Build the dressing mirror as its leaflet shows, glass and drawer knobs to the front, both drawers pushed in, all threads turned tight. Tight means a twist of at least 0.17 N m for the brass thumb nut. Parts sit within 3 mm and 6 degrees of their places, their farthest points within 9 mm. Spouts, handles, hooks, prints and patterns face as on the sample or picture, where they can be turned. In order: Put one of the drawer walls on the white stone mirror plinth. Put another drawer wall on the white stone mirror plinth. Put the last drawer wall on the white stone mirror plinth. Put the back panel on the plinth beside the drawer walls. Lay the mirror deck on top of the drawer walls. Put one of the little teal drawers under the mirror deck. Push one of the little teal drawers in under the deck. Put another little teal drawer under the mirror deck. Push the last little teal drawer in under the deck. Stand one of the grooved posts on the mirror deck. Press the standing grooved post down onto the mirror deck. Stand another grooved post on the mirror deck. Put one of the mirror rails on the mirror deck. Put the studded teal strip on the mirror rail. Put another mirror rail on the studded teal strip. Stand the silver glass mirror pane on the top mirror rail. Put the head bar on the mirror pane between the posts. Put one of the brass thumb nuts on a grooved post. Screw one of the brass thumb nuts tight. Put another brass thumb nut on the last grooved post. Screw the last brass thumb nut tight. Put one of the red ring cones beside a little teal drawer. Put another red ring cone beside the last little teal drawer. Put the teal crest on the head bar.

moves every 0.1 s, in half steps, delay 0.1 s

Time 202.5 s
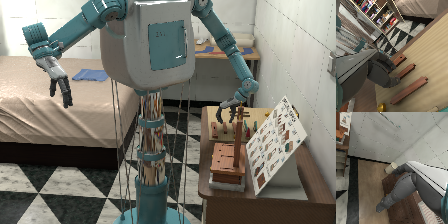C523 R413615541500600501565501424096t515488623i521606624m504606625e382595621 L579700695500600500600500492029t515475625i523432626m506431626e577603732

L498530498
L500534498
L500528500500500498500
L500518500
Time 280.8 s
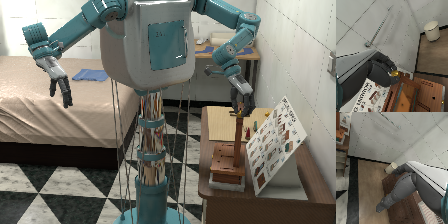C523 R413615541500600501565500424096t515488623i521606624m504606625e382595621 L569636568502600497442503581018t515470624i524437625m506438625e588572652

L500502502500580500500
L502502500500572502500t500490498
L502502500500560502500
L504502499500552500500
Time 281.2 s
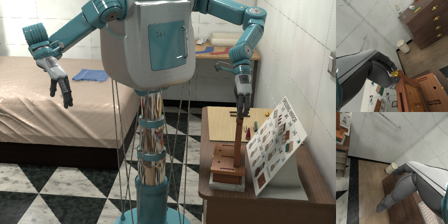C523 R413615541500600501565500424096t515488623i521606624m504606625e382595621 L569636568500600497497503600018t515470624i523437625m506438625e595566658

L502502498500544500500
L502502498500540500500
L502502500500538500500
L502502500500540500500
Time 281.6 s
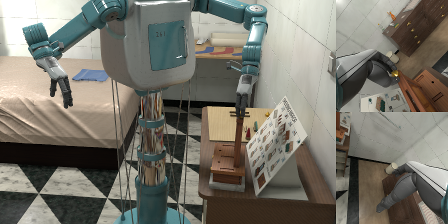C523 R413615541500600501565501424096t515488623i521606624m504606625e382595621 L569636568499600497530503595018t515470624i523437625m506438625e595565658

L500502500500542500500
L500502500500544500500t500491498m500503499
L500502500500550500500t500490497m500504498
L500502500500552500500
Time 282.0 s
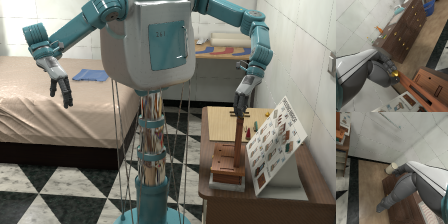C523 R413615541500600501565501424096t515488623i521606624m504606625e382595621 L569636568498600497557504582018t515470624i523437625m506438625e592570656

L500502500500546498500
L500502500500534498500m500504499
L500500500500520500500
Lt500491498i500505499m500503499
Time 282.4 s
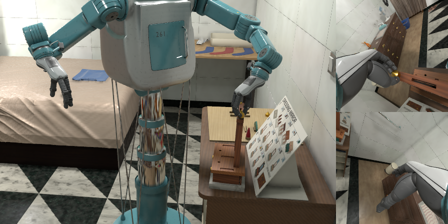C523 R413615541500600501565501424096t515488623i521606624m504606625e382595621 L569636568497600498580504560018t515470624i523437625m506438625e585573649

Lt499492498
Lt499494498i500504499
L500502500500498498500t500495499i499503499m500502499
L502502500500488500500t500498500i500501500m500501500e515492511
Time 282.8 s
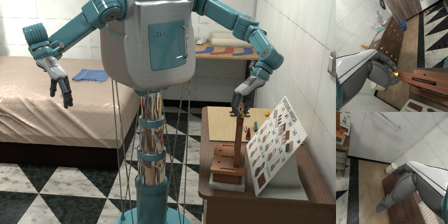C523 R413615541500600501565501424096t515488623i521606624m504606625e382595621 L569636568497600498582504557018t514471624i524437625m506437625e584573648

L502500500500476500500t501500500i500499500m500499500
L504500499500462500500t501501500i500498500m500499500
L504500501500452500500t501502500i500498500m500498500
L502498502500450500500t500502500i500497500m500498500
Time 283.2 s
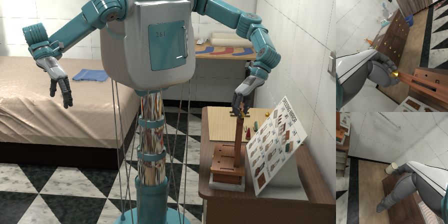C523 R413615541500600501565501424096t515488623i521606624m504606625e382595621 L570636568497600498571503570021t515472624i524436625m506436625e588572652

L500498500500452500500t500503500i500497500m500496500
L500498500498456500500t500502500i500497500
L500498500498460502500
L498500500500462502500m500499500e505464495
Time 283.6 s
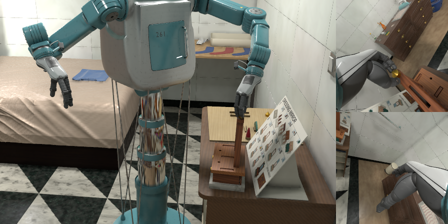C523 R413615541500600501565501424096t515488623i521606624m504606625e382595621 L570636568499600497543503590027t515475624i524432626m506432625e594566657

L500500500502464500500t500501500m500499500
L498500500500464500500
L498502500500460502500
L500500500500454502500
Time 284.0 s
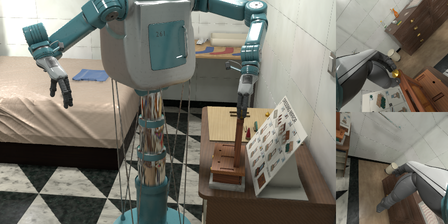C523 R413615541500600501565501424096t515488623i521606624m504606625e382595621 L570636568500600497518503598029t515475624i524431626m506431625e595560657

L500500500500448500500
L500498498500438500500
L500498498500428500500e479524478
L500498498500420500500
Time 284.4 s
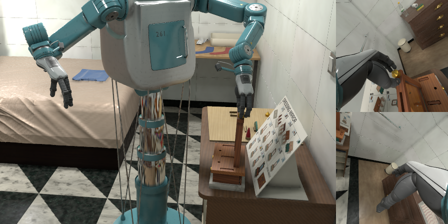C523 R414615541500600501565501424096t515488623i521606624m504606625e382595621 L570636568500600497480503598030t515475624i524431626m506431625e594564656

L500500498500418498500e461516459
L500502498500416498500
L500500498500414500500
L498500500500414500500
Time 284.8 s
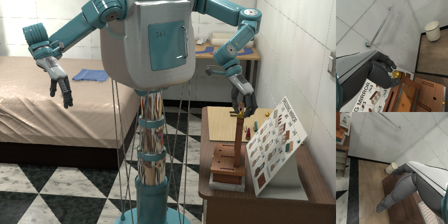C523 R413615541500600501565501424096t515488623i521606624m504606625e382595621 L570636568502600497429504570030t515475624i524431626m506431625e586568648

L498500500500416500500
L498500498502420500500
L500502500502426500500
L498502500502444500500
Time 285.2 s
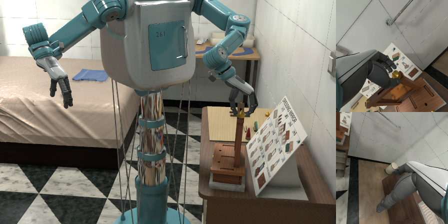C523 R413615541500600501565501424096t515488623i521606624m504606625e382595621 L570636568503600499401503516030t515475624i524431626m506431625e571573638

L500500500500464500500
L500500502500482498500
hold
hold
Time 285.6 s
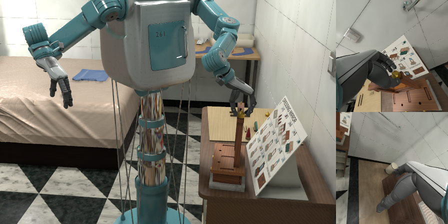C523 R413615541500600501565501424096t515488623i521606624m504606625e382595621 L570636568503600501401503486030t515475624i524431626m506431625e561574634

hold
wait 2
L500500498
hold
L500500498
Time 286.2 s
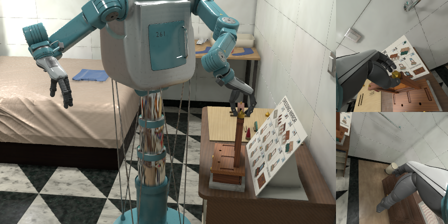C523 R413615541500600501565501424096t515488623i521606624m504606625e382595621 L570636568504600501401504486030t515475624i524431626m506431625e561574633

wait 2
Lt500498500i499504500m500503500
L500500500500502500500t500496500i499506500m500505500
L500500500500504500500t500496500i500506500m500505500
L502500500500504500500t500496500i500505500m500505500
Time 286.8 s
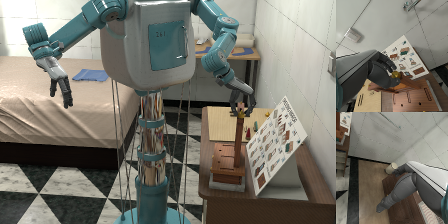C523 R413615541500600501565501424096t515488623i521606624m504606625e382595621 L570636568504600501401504487023t515473624i524435626m506434625e561574634

L502500500500504500500t501500500i500501500m501500500
L500500500500506500500t501496499i500502499m500501499
L500502500500516500500t501492498i499504499m500502499
L500502500500528500500t501491498i499504499m500503499
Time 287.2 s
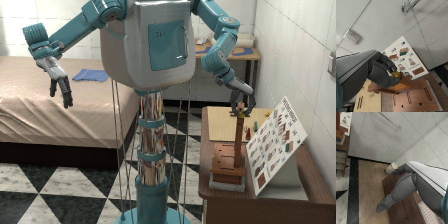C523 R413615541500600501565501424096t515488623i521606624m504606625e382595621 L570636568504600500401504490021t515472624i524438626m507436625e562574634

L500502502500548500500t500494499i499503499
L500502502500566502500t500493499i500504499m500503499
L500502502500578502500i500505499
L498502502500584500500t499492498m500504499
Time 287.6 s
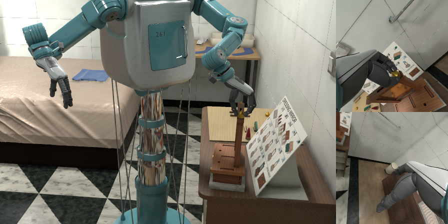C523 R413615541500600501565500424096t515488623i521606624m504606625e382595621 L570636568503600499403504523019t516471624i524438625m507437625e573574640

L498502500500586500500t499491497i499505498e568482551
L498502500500586502500t500490497i499506498m500505498
L500502500500586502500
L500502502500584500500e544476542
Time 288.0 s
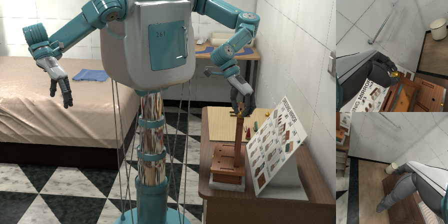C523 R413615541500600501565500424096t515488623i521606624m504606625e382595621 L569636568502600498435503576018t515471624i524439625m507437625e587571650

L500502502500580500500
L500502500500574502500
L502500500500556502500
L502500500498536500500
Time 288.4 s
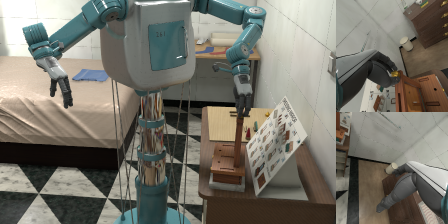C523 R413615541500600501565500424096t515488623i521606624m504606625e382595621 L569636568500600497493503600018t515471624i524439625m507437625e595565658

L503500497500518500500
hold
hold
hold
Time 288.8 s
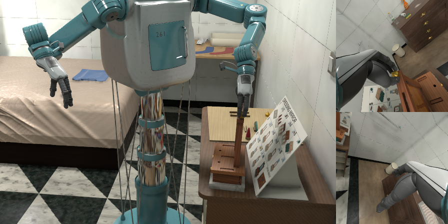C523 R413615541500600501565501424096t515488623i521606624m504606625e382595621 L569636568500600497505503600018t515471624i524439625m507437625e595564657

L500500500498490500500t500495499i499503499m500502499
L500500502500478500500t500499500i500501500m500501500
L502500502500462500500t500501500i500499500m500499500e495508497
L504498501500446500500t501502500i500498500m500499500
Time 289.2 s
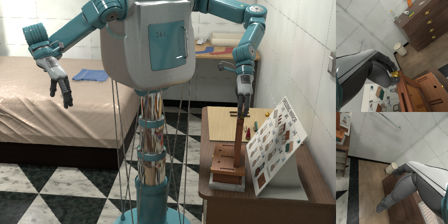C523 R413615541500600501565501424096t515488623i521606624m504606625e382595621 L569636568500600497494503600019t515472624i524438625m507436625e594565657

L504498499500434500500t501502500i500497500m500498500
L500500500500426500500t501503500i500497500m500497500
L500500500500422500500t500503500i500497500m500497500e463518461
L498500498500422500500t500501500i500496500m500497500
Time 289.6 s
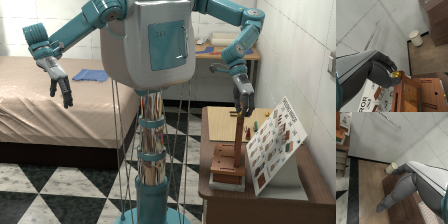C523 R414615541500600501565501424096t515488623i521606624m504606625e382595621 L570636568501600497447503585025t516475624i525435626m507434625e589570652

L500498498500422498500
L498500498502422500500
L498500500502426500500i499499500e436510452
L498502500500434500500
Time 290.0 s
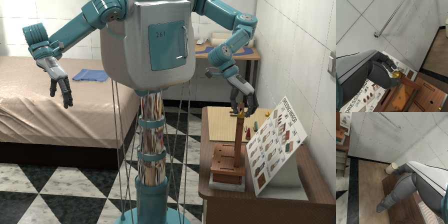C523 R413615541500600501565501424096t515488623i521606624m504606625e382595621 L570636568502600498413503549029t516475624i525431626m507431625e580573645

L500500500500450498500m499499500
L500500500502468498500
L500500500500486500500
L500500500500496500500t500501500
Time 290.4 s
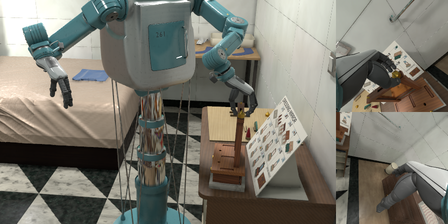C523 R413615541500600501565501424096t515488623i521606624m504606625e382595621 L570636568503600500401503513029t516475624i524431626m506431625e570574638

hold
L500500500
Lt500498500i500503500m500502500
L500500500500502500500t500496500i500506500m500504500
Lm500504500
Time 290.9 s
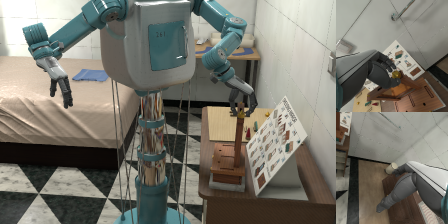C523 R413615541500600501565501424096t515488623i521606624m504606625e382595621 L570636568503600500401503511029t516476624i524431626m506431625e569574638

L502500500500502500500t499496500i500506500m500505500
L502500500500504500500t499499500m500505500
L500500500500506500500t500501500i500501500m500505500
L500502500500506500500t500496499i500502499m500500499
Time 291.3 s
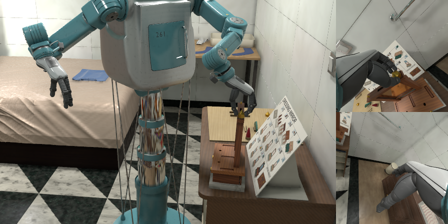C523 R413615541500600501565501424096t515488623i521606624m504606625e382595621 L570636568503600500401503513021t515473624i524438626m506437625e570574638

L500502500500514500500t501491498i499504498m500500499
L500502500500524500500
L500502500500542500500m500501499e540490524
L500502502500560500500i500505499m500502499
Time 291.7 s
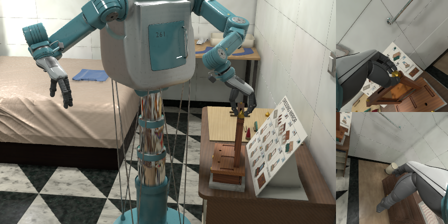C523 R413615541500600501565501424096t515488623i521606624m504606625e382595621 L570636568503600499403503523019t516471624i524438625m506437625e573574640

L500502502500572500500m500503499
L498502500500578502500t500492498i499506498
L498502500500580502500t499490497i499507498m500503499e555480545
L498502500500580500500
